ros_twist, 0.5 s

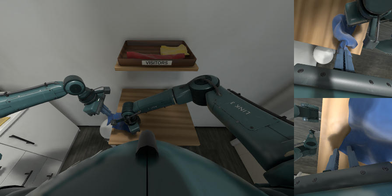R 358 81 29, 0 1 -100, 89 45 0, 23. L 395 205 158, 3 -31 -95, -100 -1 -3, 2. Base. Head 0 48. Camera 108 0 595, 67 0 -74, 0 -100 0

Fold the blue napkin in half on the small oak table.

right_twist: {linear: {x: 0.009, y: -0.001, z: -0.026}, angular: {x: 0.00, y: 0.00, z: 0.00}}
right_gripper: {position: 0.023}
left_twist: {linear: {x: 0.000, y: 0.000, z: 0.000}, angular: {x: 0.00, y: 0.00, z: 0.00}}
left_gripper: {position: 0.003}
cmd_vel: {linear: {x: 0.000, y: 0.000}, angular: {z: 0.000}}
head: {pan: 0.00, tilt: 0.00}
